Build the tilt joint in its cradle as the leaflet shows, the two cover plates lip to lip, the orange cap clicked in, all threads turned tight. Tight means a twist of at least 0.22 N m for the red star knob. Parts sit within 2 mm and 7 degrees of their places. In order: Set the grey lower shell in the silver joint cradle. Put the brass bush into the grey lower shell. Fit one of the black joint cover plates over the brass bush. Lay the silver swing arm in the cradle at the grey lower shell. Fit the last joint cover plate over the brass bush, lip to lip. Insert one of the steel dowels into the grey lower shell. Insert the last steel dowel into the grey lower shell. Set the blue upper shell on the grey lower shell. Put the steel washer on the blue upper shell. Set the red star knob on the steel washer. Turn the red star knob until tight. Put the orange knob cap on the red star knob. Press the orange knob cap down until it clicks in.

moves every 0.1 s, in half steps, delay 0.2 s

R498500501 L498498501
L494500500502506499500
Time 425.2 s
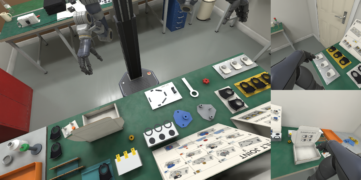C558 R429623366524593474469482406096t515488623i521606624m504606625r487607622l472604602e425638456 L621612419500589454402490482096t515512623i521394624m504394625r487393622l472396602e577618492

L491502499504514500500
L487506501508522499500
L483508500513528499500
L480508497513532499500
L481508496514534497500
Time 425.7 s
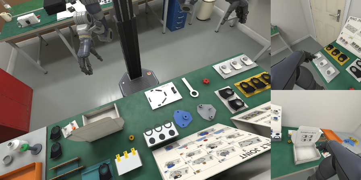C558 R429623366524594474469482406096t515488623i521606624m504606625r487607622l472604602e425638456 L619613419494591459401491494096t515512623i521394624m504394625r487393622l472396602e577618493

L481510496514534497500e505490513
L480510497514534497500e505490513
L478510498513534495500e502494512
L478508498511534494500
L477508496511534494500
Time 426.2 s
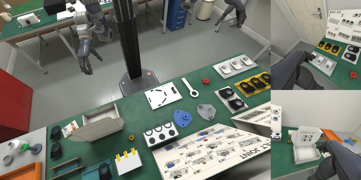C558 R429623366524594474469482406096t515488623i521606624m504606625r487607622l472604602e425638456 L614617418486596475403492525096t515512623i521394624m504394625r487393622l472396602e578616496

L480510497512534493500
L480510497512534491500
L478510498510534492500
L476510498509534490500
L475510497509534490500e502494510
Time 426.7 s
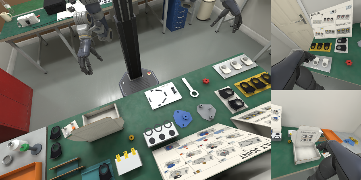C558 R429623366524594474469482406096t515488623i521606624m504606625r487607622l472604602e425638456 L609620417487599490416494554096t515512623i521394624m504394625r487393622l472396602e578615498

L477510496509534490500e504492511
L478510498508534488500
L476510498507534489500
L476510498507534489500
L476510498506534487500
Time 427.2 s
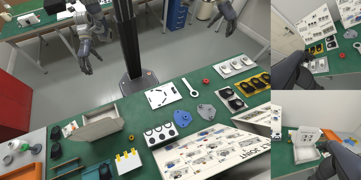C558 R429623366524594474469482406096t515488623i521606624m504606625r487607622l472604602e425638456 L603623417496600502437496578096t515512623i521394624m504394625r487393622l472396602e578614500

L476510498504534488500
L476510498504534488500
L477510500503534486500e493500515
L477510500501534487500e490500519
L477510500501534487500
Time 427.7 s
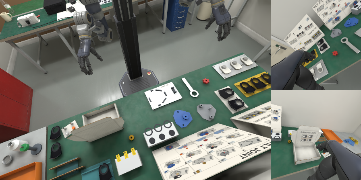C558 R429623366524594474469482406096t515488623i521606624m504606625r487607622l472604602e425638456 L598626416507600506462497593096t515512623i521394624m504394625r487393622l472396602e576615502

L477512500501532487500
L475512501499532487500
L475510501498534488500
L477512502497534486500
L481514501498528488500
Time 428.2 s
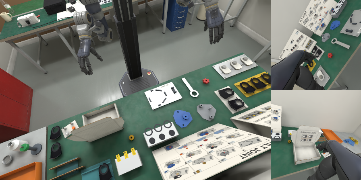C558 R429623366524594474469482406096t515488623i521606624m504606625r487607622l472604602e425638456 L593629415522598503493499600096t515512623i521394624m504394625r487393622l472396602e572616507

L485514501499520492500
L490510502499512496500
hold
hold
L499500503500500500500
